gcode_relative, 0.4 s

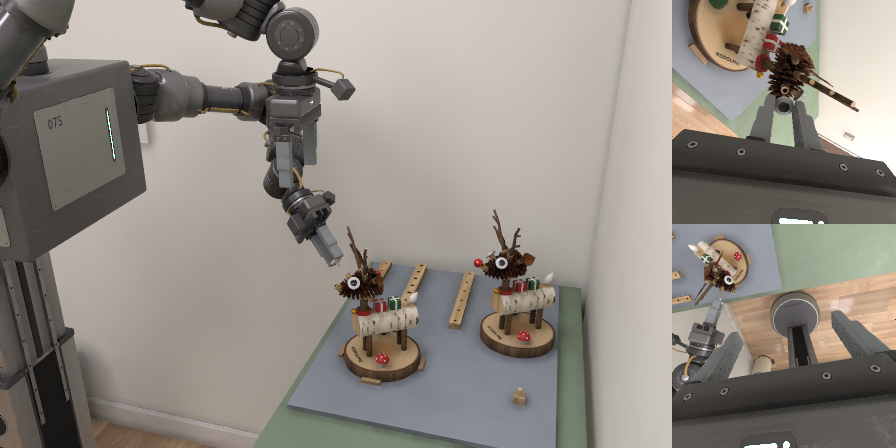R 528 3 1353, 0 0 -100, 0 -100 0, 110. L 522 211 1098, 65 -41 -64, 48 -43 76, 23. Base. Camera 853 -926 1662, -25 89 -38, 96 27 -2

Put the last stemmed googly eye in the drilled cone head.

T2 G91 G1 X6.7 Y-5.1 Z-5.3 A0.0 B0.0 C0.0 S17.4
